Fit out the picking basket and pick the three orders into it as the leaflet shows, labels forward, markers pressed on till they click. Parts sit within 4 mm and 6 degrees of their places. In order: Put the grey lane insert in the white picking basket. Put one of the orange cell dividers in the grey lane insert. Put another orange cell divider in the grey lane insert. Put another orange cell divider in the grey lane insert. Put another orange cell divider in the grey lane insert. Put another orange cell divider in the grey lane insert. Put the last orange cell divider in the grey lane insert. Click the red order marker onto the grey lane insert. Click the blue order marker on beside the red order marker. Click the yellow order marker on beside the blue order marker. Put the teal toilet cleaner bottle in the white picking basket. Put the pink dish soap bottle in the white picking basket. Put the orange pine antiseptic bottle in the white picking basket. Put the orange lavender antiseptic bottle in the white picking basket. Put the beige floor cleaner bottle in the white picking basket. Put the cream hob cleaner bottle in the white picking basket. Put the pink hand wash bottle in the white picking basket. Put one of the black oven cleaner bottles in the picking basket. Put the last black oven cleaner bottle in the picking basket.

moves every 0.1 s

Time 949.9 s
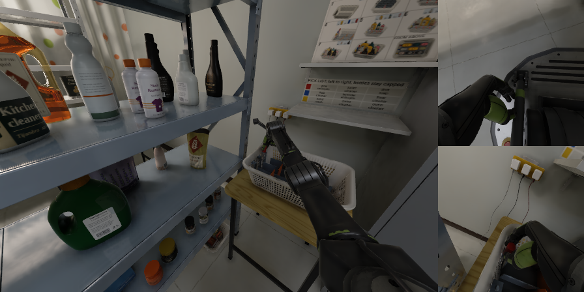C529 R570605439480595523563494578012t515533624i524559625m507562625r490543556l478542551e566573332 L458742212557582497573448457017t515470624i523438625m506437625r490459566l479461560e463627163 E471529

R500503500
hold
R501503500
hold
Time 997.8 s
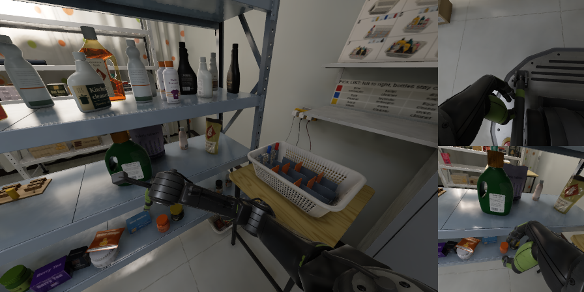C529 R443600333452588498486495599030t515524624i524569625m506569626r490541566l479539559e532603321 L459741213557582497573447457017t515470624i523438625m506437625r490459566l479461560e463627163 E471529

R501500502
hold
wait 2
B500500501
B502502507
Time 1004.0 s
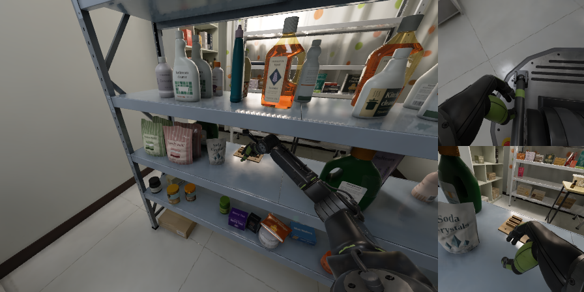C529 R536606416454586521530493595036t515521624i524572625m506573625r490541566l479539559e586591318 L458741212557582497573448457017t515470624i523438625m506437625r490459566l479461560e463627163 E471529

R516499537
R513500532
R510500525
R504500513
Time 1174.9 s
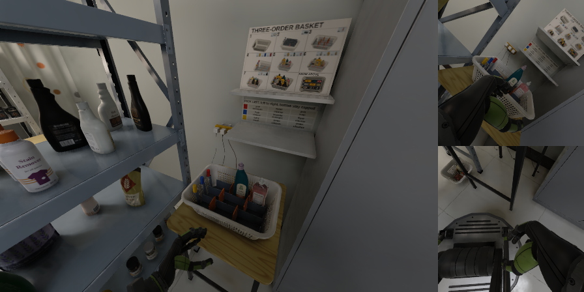C530 R545734245452580463528553580043t514518624i524576625m506576625r490540566l479539560e599623215 L492623308595514528528503404071t514497624i521411626m504410625r487410622l473412609e397620223 E493530

R508525488499504494500
R504513495500502496500
R501503498
hold
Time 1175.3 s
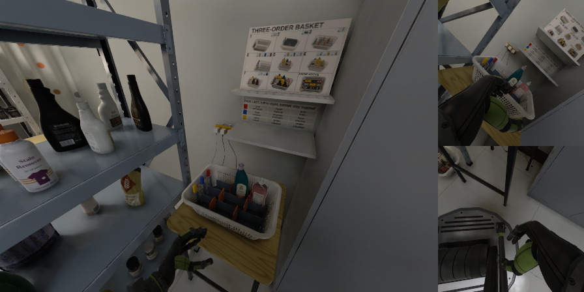C530 R547741242456582464533552578043t514518624i524576625m506576625r490540566l479539560e592626213 L492623308595514528528503404071t514497624i521411626m504410625r487410622l473412609e397620223 E493530

hold
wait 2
R500500502 L500500501
R501500502 L501501502
hold
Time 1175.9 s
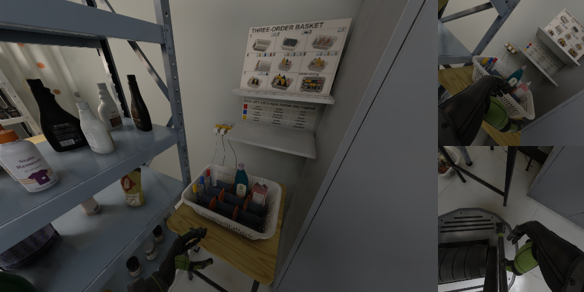C530 R547741242456582464534552579043t514518624i524576625m506576625r490540566l479539560e592626213 L492624308595514528528503404071t514497624i521411626m504410625r487410622l473412609e397620223 E493530

hold
hold
B500500501
R500500501 B500501507
B500501517
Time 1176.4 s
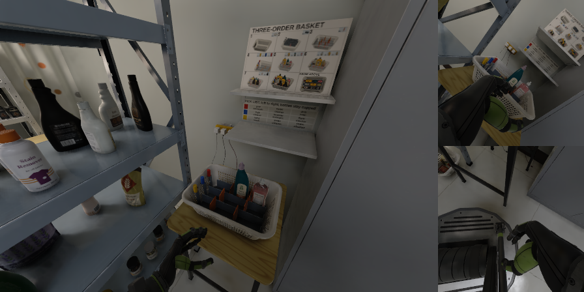C530 R547741242456582464534552579043t514518624i524576625m506576625r490540566l479539560e592626213 L493624308595514528528503404071t514497624i521411626m504410625r487410622l473412609e397620223 E493530

B500502527
B501503536
B501503545
B501503553
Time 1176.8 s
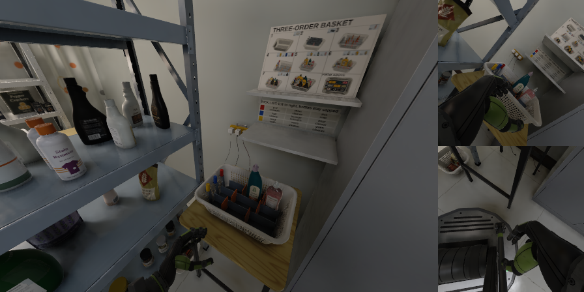C530 R547741242456582464534552579043t514518624i524576625m506576625r490540566l479539560e593626213 L493624308595514528528503404071t514497624i521411626m504410625r487410622l473412609e397620223 E493530

B501504560
B501505566
B501505571
B501505574
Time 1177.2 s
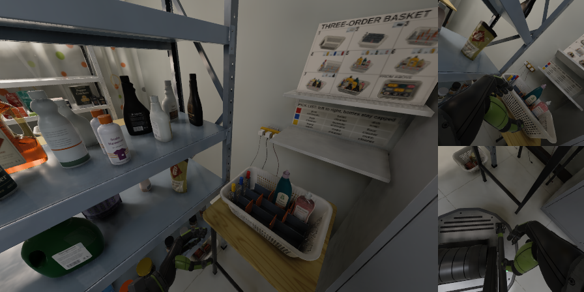C530 R547741242456582464534552579043t514518624i524576625m506576625r490540566l479539560e592626213 L493624308595514528528503404071t514497624i521411626m504410625r487410622l473412609e397620223 E493530

B501506578
B501506580
B501506579
B501506577
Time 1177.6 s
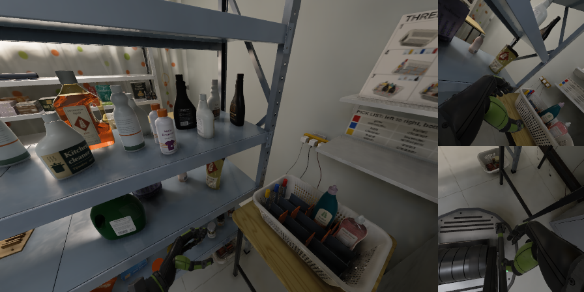C530 R547741242456582464534552579043t514518624i524576625m506576625r490540566l479539560e592626213 L493624308595514528528503404071t514497624i521411626m504410625r487410622l473412609e397620223 E493530

B501505576
B500505571
B500505568
B501504562
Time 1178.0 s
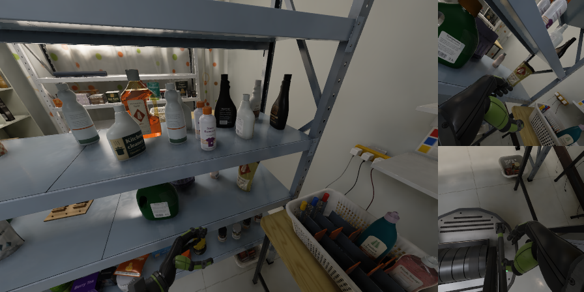C530 R547741242456582464533552579043t514518624i524576625m506576625r490540566l479539560e592626213 L492624308595514528528503404071t514497624i521411626m504410625r487410622l473412609e397620223 E493530

B501504555
B501503547
B501503538
B501502529
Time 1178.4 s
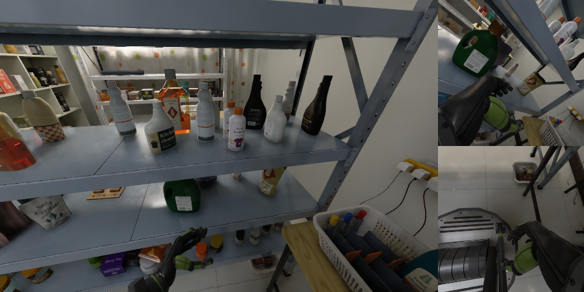C530 R547741242456582464534552579043t514518624i524576625m506576625r490540566l479539560e592626213 L493624308595514528528503404071t514497624i521411626m504410625r487410622l473412609e397620223 E493530

B500501520
B500501510
hold
hold
